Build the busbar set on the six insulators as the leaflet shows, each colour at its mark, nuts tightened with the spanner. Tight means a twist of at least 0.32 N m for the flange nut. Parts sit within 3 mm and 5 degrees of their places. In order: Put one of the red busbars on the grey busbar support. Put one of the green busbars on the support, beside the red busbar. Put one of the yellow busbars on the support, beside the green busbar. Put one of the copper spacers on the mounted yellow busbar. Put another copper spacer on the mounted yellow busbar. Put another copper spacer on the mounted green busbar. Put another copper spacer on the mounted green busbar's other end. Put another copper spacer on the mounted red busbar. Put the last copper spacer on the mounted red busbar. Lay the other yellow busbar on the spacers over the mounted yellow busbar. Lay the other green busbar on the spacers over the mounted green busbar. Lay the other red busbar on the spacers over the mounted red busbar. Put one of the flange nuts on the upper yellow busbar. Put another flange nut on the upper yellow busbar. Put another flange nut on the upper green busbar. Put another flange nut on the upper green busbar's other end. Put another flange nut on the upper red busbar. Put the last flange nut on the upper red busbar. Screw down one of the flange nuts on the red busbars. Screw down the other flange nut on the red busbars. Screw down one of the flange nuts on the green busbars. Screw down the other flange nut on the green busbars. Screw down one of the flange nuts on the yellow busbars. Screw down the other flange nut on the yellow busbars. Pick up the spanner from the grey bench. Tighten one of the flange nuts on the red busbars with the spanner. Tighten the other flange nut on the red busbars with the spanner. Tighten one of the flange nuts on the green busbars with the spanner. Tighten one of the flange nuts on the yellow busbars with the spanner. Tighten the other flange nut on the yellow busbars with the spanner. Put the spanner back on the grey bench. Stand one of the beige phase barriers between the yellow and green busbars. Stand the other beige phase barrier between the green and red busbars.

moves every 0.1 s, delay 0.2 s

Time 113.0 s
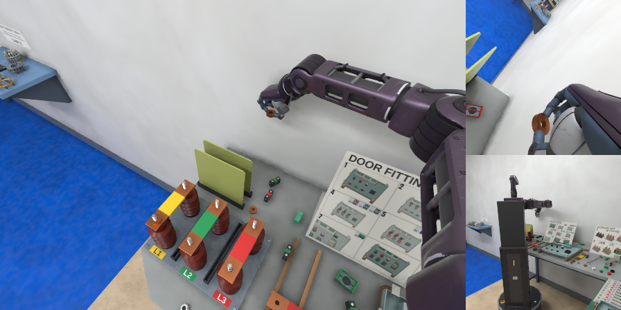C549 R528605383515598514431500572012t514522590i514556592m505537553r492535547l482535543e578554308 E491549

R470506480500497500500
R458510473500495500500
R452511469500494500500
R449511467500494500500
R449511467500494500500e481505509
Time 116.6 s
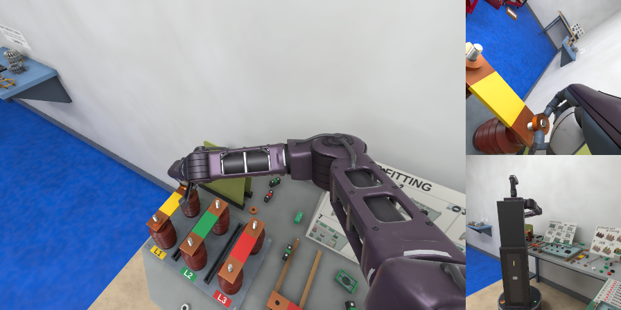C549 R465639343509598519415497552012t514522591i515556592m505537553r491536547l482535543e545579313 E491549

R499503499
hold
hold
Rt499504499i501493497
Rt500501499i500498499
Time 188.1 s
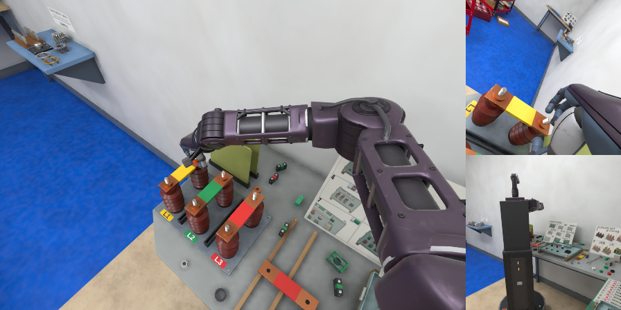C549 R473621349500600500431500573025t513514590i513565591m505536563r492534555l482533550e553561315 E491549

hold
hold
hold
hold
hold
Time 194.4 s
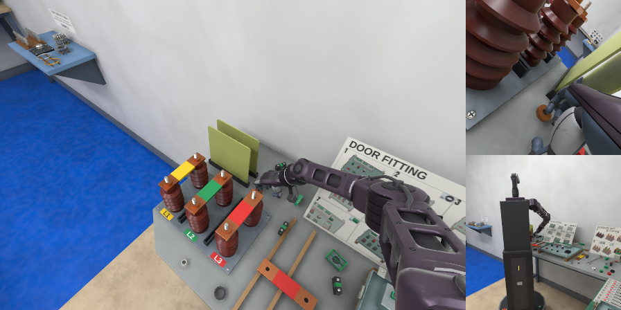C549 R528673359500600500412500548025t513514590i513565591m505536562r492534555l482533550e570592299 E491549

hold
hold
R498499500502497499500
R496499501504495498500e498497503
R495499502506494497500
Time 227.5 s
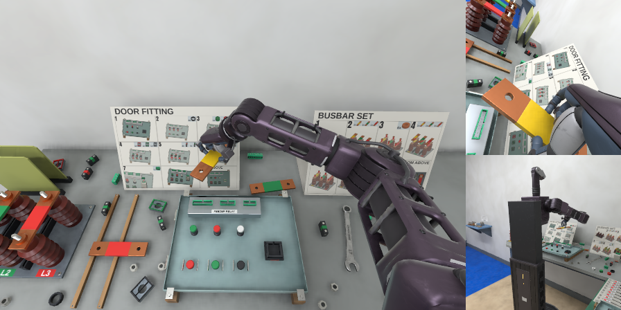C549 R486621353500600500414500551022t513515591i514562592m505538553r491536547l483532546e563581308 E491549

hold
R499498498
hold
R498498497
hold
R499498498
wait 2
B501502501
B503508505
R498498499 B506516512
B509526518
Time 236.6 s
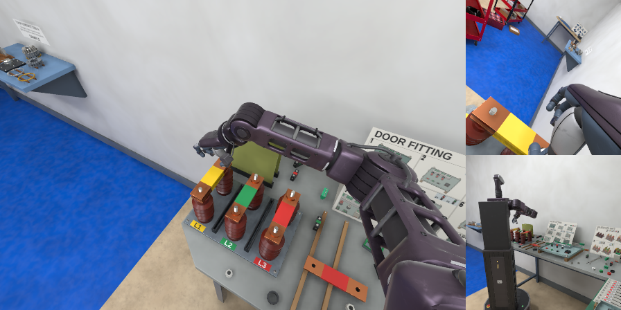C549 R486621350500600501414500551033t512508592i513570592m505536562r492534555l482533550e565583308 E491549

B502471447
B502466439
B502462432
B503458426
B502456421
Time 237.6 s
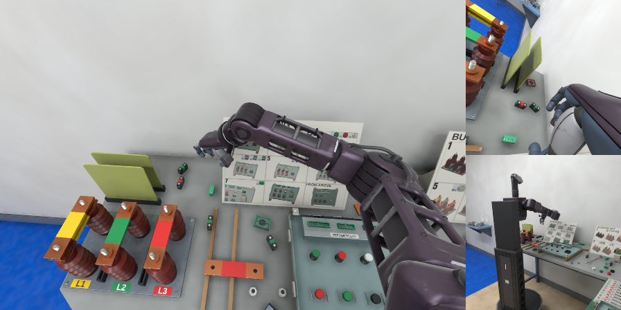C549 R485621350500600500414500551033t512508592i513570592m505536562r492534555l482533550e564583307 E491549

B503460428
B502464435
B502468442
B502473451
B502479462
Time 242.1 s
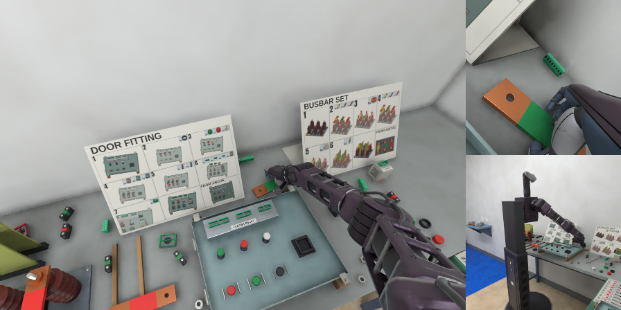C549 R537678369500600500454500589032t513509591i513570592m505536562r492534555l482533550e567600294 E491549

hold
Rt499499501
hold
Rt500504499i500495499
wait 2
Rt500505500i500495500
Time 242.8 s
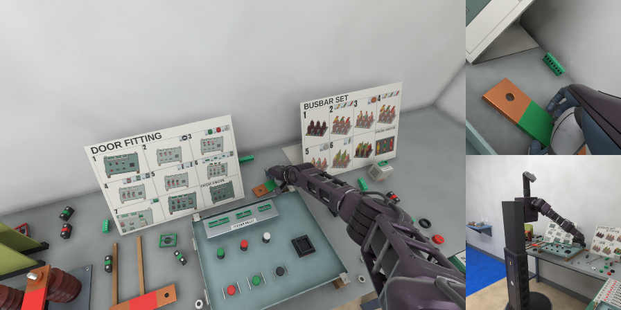C549 R537678369500600500454500589027t513511591i513566591m505536562r492534555l482533550e567600295 E491549

Rt499500500
Ri501495500
Rt500502500i500498500
Rt501509499i501493498m500500498r500500498l500500498
Rt501515497i502488496m500500497
Rt501516496i502486495r500500497l501500498
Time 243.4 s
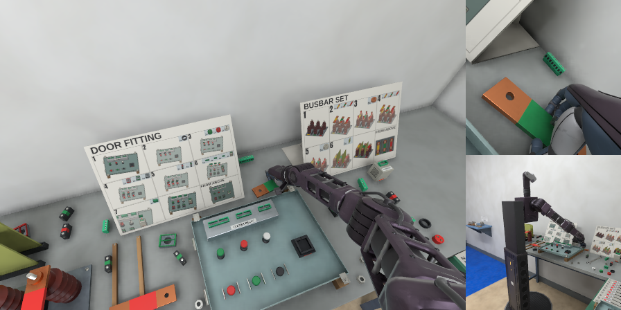C549 R537678369500600500454500589024t513513591i514562591m505536562r492534555l482533550e567600295 E491549

Rt502516496i503485494m500500497l501501498
Rr500500498
R498497499t502516495m500500497r500500498l500500498
R498493499r500500498l500500498
R499489500
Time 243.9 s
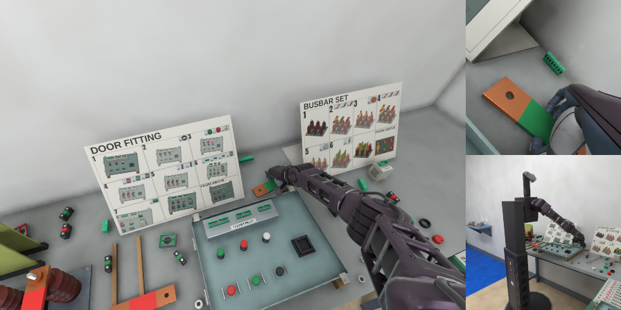C549 R537678368500600500454500589022t514515591i515562591m505536557r492534551l482534546e567600294 E491549

R500486500m500500498r500500498l500500498
R500479499
R499468499
R497457499500499500500m500501498r499501499l500501499
R492450497500498500500
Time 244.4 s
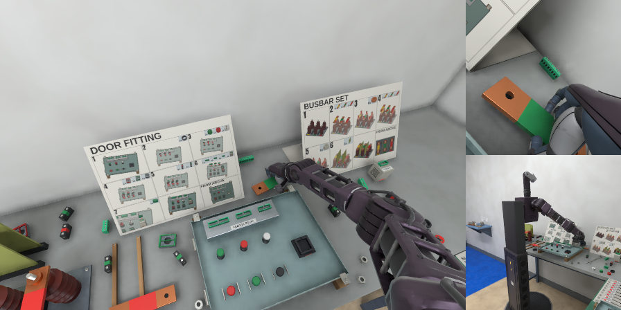C549 R537670369500600500454500589022t514515591i515562592m505536554r492534549l482534544e573597293 E491549

R482451494500495500500
R469457492500491500500
R458465489500487500500r500501499e498489510
R450469486500485500500e491491513
R448472485499485500500e487493514
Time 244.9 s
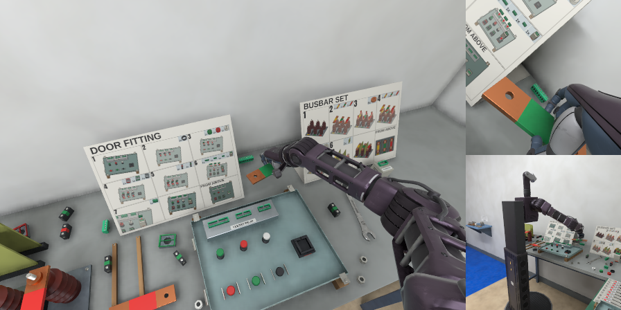C549 R526649366500600500444500583022t514515591i515562592m505537553r491535548l482535543e578590295 E491549

R447473485499484500500e482495515
R447473485500484500500e480494516
R447472485500484501500
R448473485500485501500
R448472485500485500500
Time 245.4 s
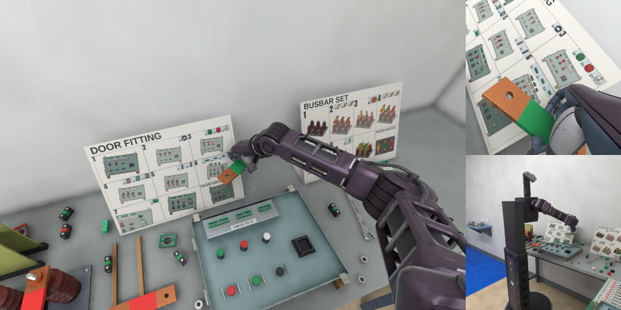C549 R498635358500600500422500563022t514515591i515562592m505537553r492535547l482535543e570587302 E491549

R447472485500484500500
R447472485500484500500
R452475487500486500500
R461479489500489500500
R474485492500492500500
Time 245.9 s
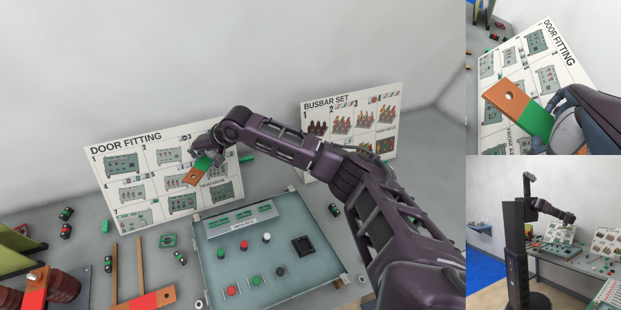C549 R475624352500600500409500542022t514515591i515562592m505537553r492535547l482535543e554583310 E491549

R488492495
hold
hold
hold
Rt501516496r500501500l501498502
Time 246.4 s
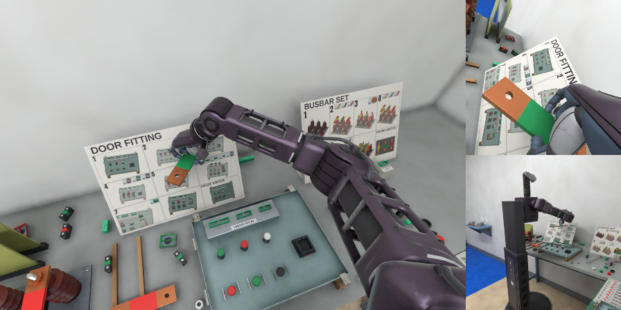C549 R469621350500600500407500536022t514515591i515562592m505537553r492535547l482535543e548582311 E491549

hold
hold
Rl501499501
hold
hold
hold
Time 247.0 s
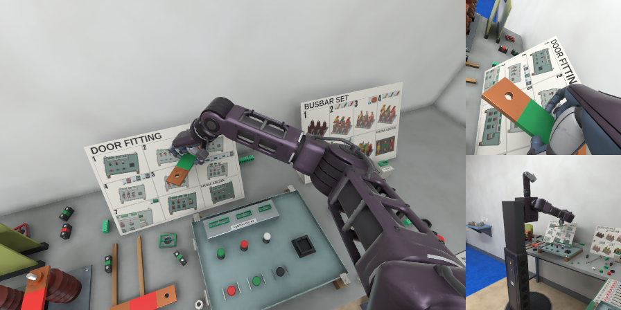C549 R469621350500600500407500536022t514515592i515562592m505537553r492536548l483532545e549582311 E491549

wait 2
B499501503
B497505511
B494511524
B491516537
B488521548
B485525558
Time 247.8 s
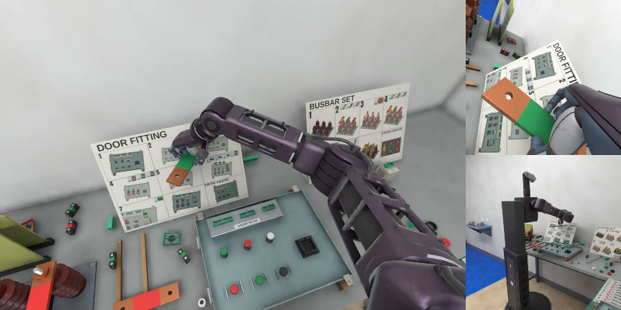C549 R468621350500600500407500536022t514515592i515562592m505537553r492536548l483532545e545582311 E491549

B483528566
B481531574
B480533578
B479534580
B479533579
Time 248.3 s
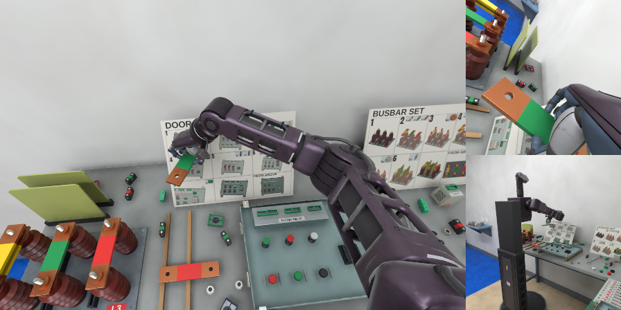C549 R468621350500600500407500536022t514515592i515562592m505537553r492536548l483532545e544582311 E491549

B479532577
B480531572
B483528566
B486524557
B488520548
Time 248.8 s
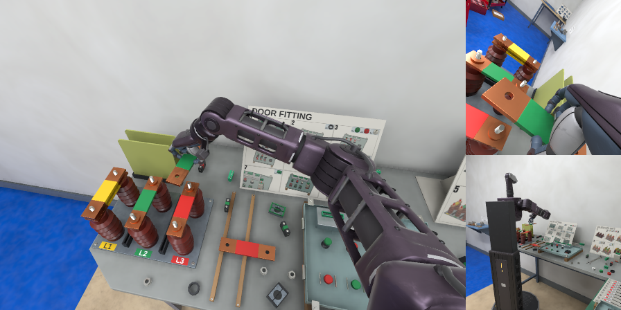C549 R469621350500600500407501536022t514515592i515562592m505537553r492536548l483532545e546582312 E491549

B491515535
B494510523
B498505511
hold
hold
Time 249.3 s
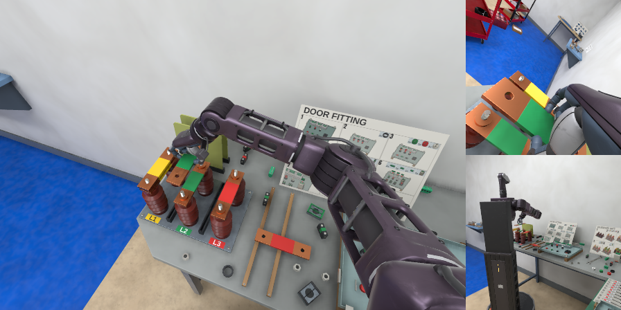C549 R469621351501600500407501536022t514515592i515562592m505537553r492536548l483532545e549582312 E491549

hold
hold
hold
hold
hold
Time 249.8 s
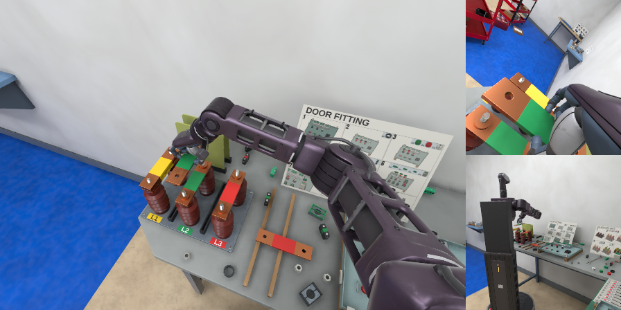C549 R469621350500600500407500536022t514515592i515562592m505537553r492536548l483532545e549582311 E491549

R499498499
hold
hold
R501508496499500500500
R504519495498500500500
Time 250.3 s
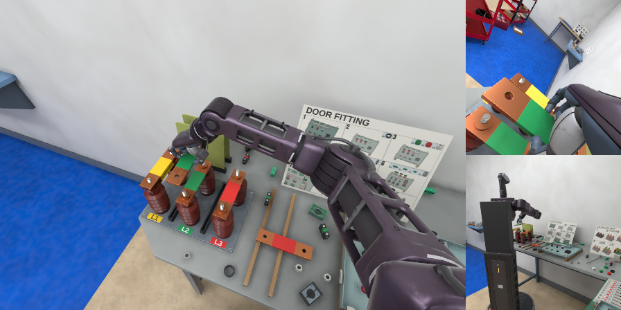C549 R468621350500600500407500536022t514515592i515562592m505537553r492536548l483532545e548582311 E491549

R505525495497500499500
R504523496
R502519496499500500500
R501514497
R500507498
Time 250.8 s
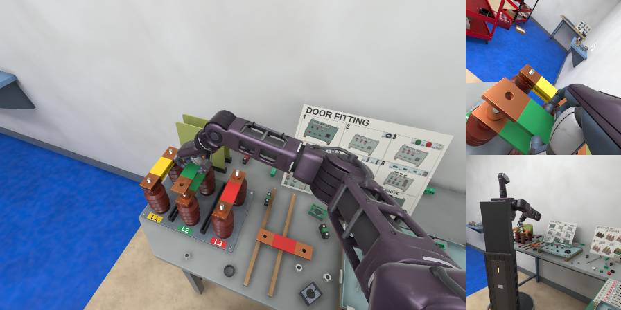C549 R470632349501600496407502536022t514515592i515562592m505537553r492536548l483532545e549587309 E491549

hold
hold
hold
hold
hold
R499499498500501500500
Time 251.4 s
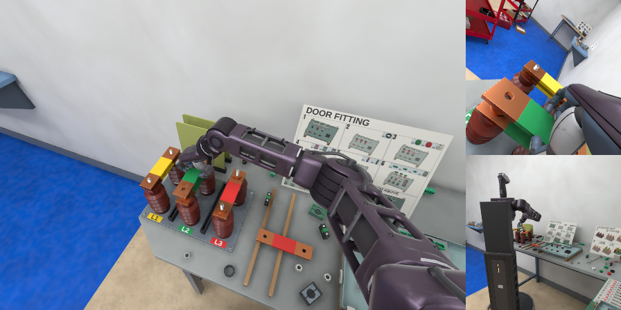C549 R471634349501600496407502536022t514515592i515562592m505537553r492536548l483532545e549588308 E491549

R499501498
R500502499
R500502499
hold
hold
hold
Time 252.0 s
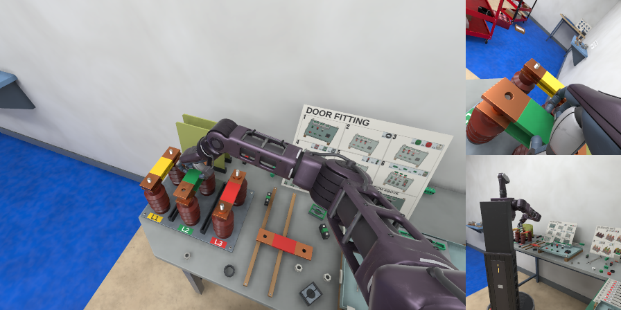C549 R471635349500600496407502537022t514515592i515562592m505537553r492536548l483532545e549589308 E491549

R499502499
R499506499
R499508498
R499507498
R499504499
R499501499
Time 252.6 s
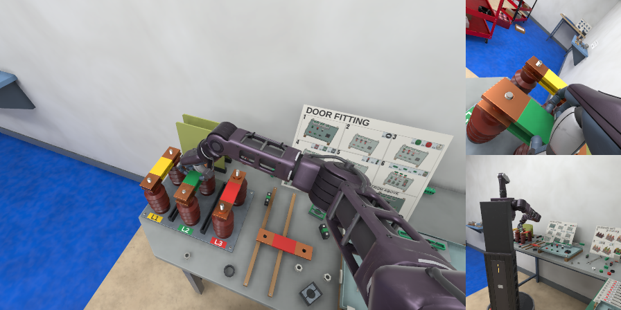C549 R471638348500600496407502537022t514515592i515562592m505537553r492536548l483532545e548590307 E491549

hold
hold
R499499499t501508498i501492497
Rt500499500i500499500
Rt500498500i500502500
Rt499496500i500504500
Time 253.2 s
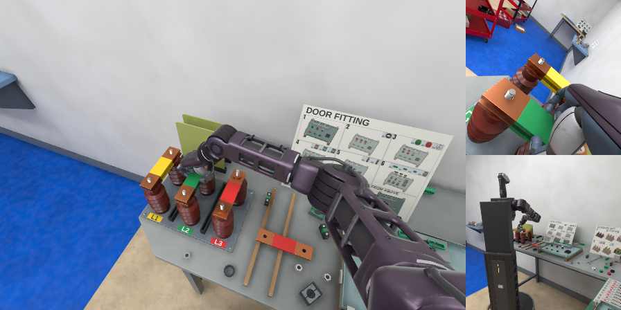C549 R471639349500600496407502537022t514515592i515562592m505537553r492536548l483532545e548591307 E491549

Rt499493501i499508501m500499502r500500501l500500501
Rt499494501m500500505r500499504l500500503
Rt499497500i498504500m500500505r500499503l500500502
Rm500500505r500498503
R500495498t500501499i499500500m500500505r500498503l500500501
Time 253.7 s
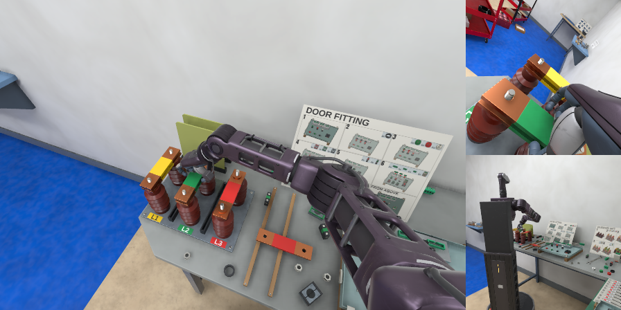C549 R471639349500600496407502537034t513507593i514571593m505537556r492535550l483532547e548591307 E491549

R499485498
R499473499501500500500m500500502r500500502l500500501
R499464499502500500500l500500501
R499463499503500500500r500500501
R499467498r500500501l500501501
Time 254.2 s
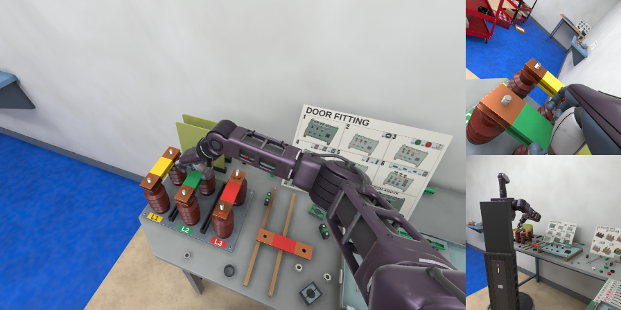C549 R471632349500600497407501537034t513508592i513571593m505537562r492533554l482532548e550587309 E491549

R499476498502500500500r500500501
R499488498
hold
hold
hold
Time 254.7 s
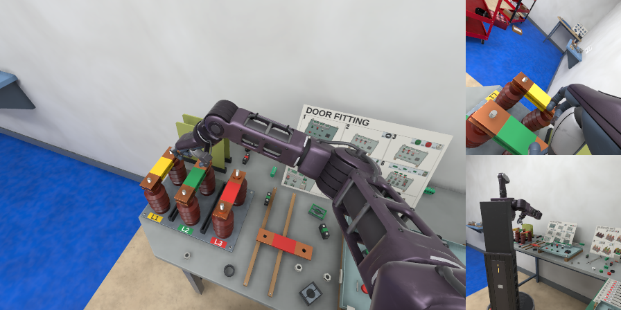C549 R471620349500600500407500537033t513508592i513571593m505537562r492533555l482533550e551583311 E491549

R507499494500494500500t500501500i500499499
R516498490500488500500
R525498486500483500500
R528498484500481500500
R530498483500480500500e527495494
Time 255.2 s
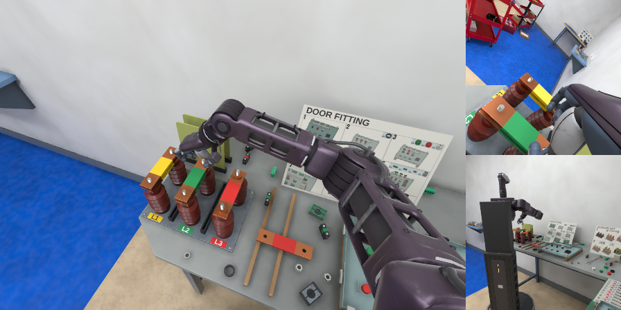C549 R476620346500600500403500524032t513509592i513570592m505537562r492533555l482533550e557583310 E491549

R529498482499480500500
R529498482499480500500
R529498483500479499500
R530498483500479499500e521493493
R529498483500480500500e521487495
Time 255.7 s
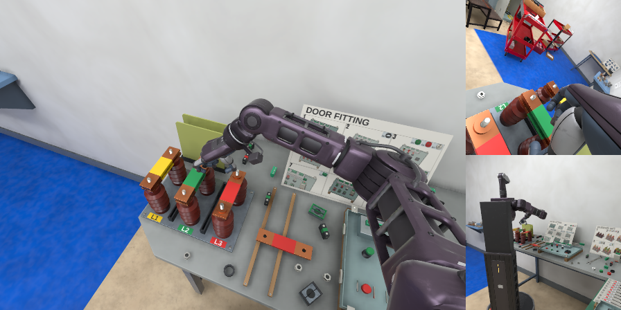C549 R491619338500600500401500489032t513509592i513570592m505537562r492533555l482533550e569581306 E491549

R529497483499480500500e522482495
R529497483499480500500e520479496
R530498483499480499500e519478496
R529498483500480500500e517479496
R529498483500479500500e516480495
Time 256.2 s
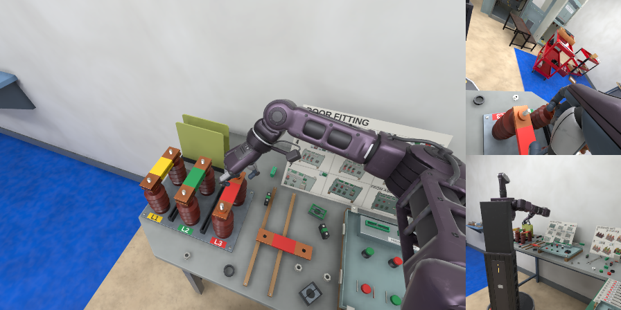C549 R508618329500600500412500453032t513509592i513570592m505537562r492533555l482533550e579573304 E491549

R529498483500479500500e514480495
R529498483500480499500e513480495
R529498483500480499500e513481494
R529497483500480499500e512480494
R529497483499480500500e512480493
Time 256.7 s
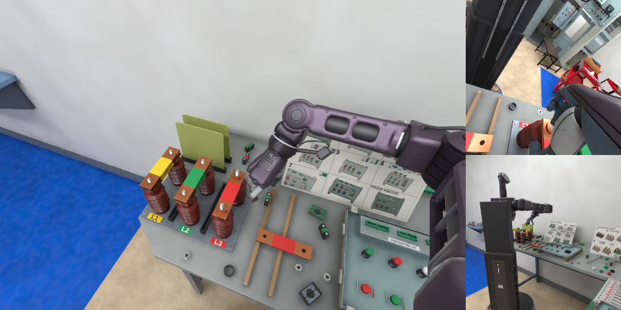C549 R521618322500600501431500428032t513509592i513570592m505537562r492533555l482533550e586563301 E491549

R529498483499480500500e511480493
R528498484499480500500e510479493
R524498487500483499500e507479496
R518498490500487499500
R509499494e501489498
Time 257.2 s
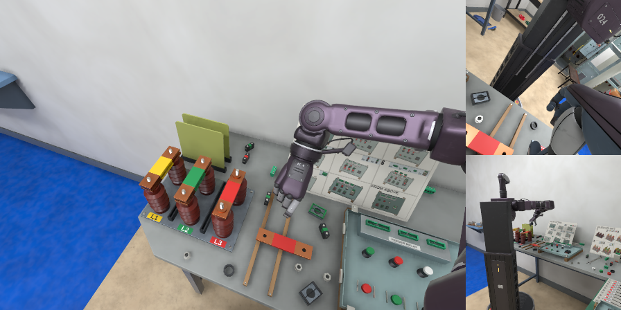C549 R536616314499600500459500409032t513509592i513570592m505537562r492533555l482533550e591552298 E491549

hold
R499500499
hold
hold
R499499499
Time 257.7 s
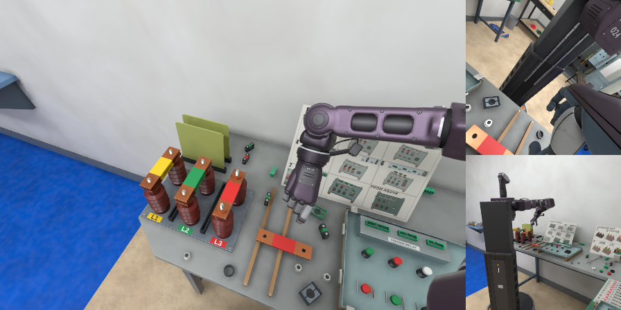C549 R539617313500600500464500407032t513509592i513570592m505537562r492533555l482533550e592550297 E491549

hold
R499499499500499500500e497492502
Re496486503
Re494483504
Re492482505
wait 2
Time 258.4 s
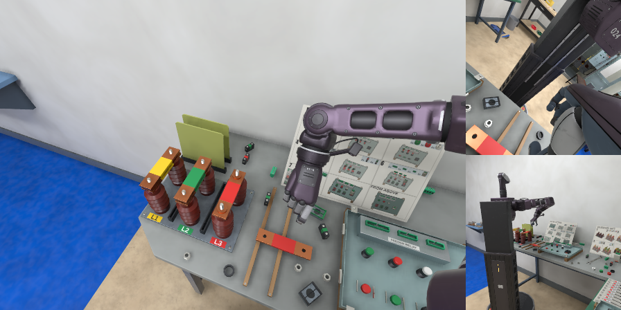C549 R539617313500600500465500406032t513509592i513570592m505537562r492533555l482533550e589544299 E491549

R499500499
hold
hold
R499513499
R499526499e496511505
R499535499e491515509
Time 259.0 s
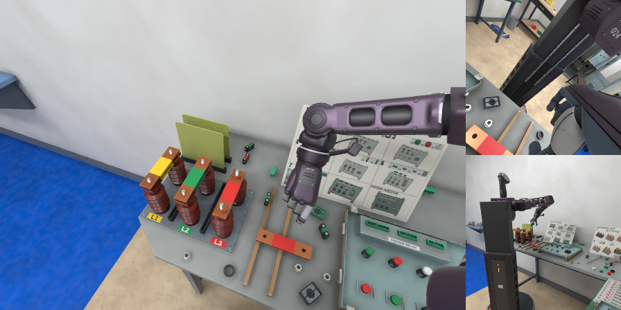C549 R538618313500600500465500406032t513509592i513570592m505537562r492533555l482533550e589543300 E491549

R499536500
R499537499
R499537499
R499536499e496527502
R499536499
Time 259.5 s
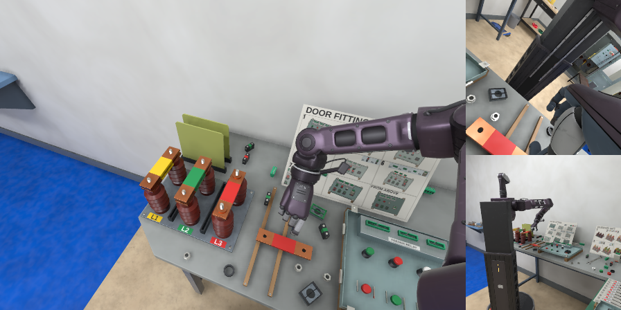C549 R538638313500600499465500406032t513509592i513570592m505537562r492533555l482533550e584552304 E491549

R499536499
R499536499e493529500
R499536499e492528500
R499536499e489526501
R500533499e489521501
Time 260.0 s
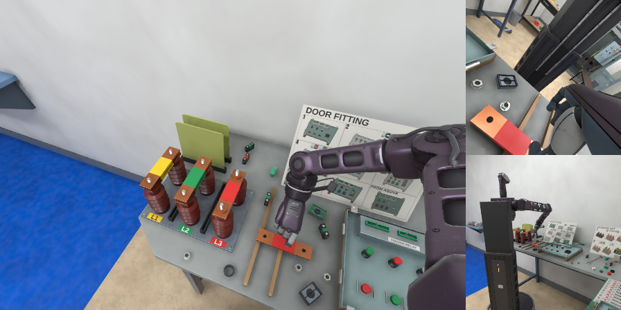C549 R538655313500600499465499406032t513509592i513570592m505537562r492533555l482533550e580567304 E491549

R499529499e490518500
R499518499
hold
hold
hold
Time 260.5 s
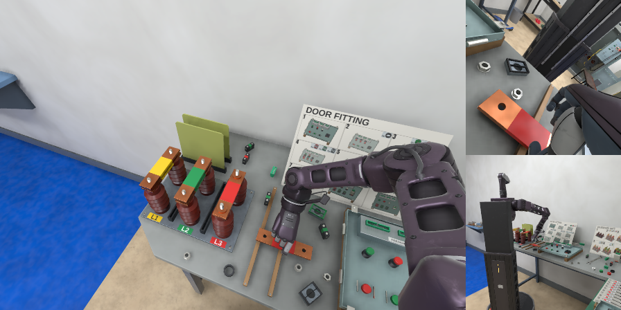C549 R538666313500600500465500406032t513509592i513570592m505537562r492533555l482533550e576575305 E491549

hold
hold
R500500500
hold
R499499500
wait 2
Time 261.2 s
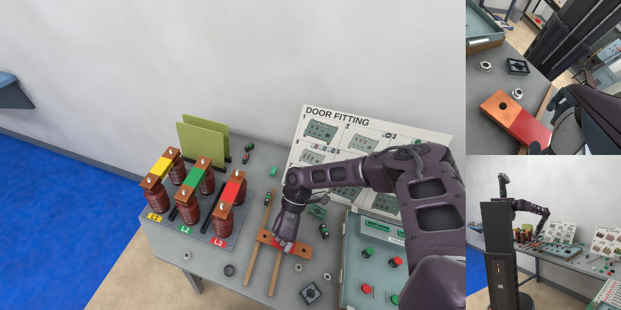C549 R539666313500600500465500406032t513509592i513570592m505537562r492533555l482533550e576575305 E491549

hold
R499507499
R499515499500501500500
R498517499
R498514499
R499512499
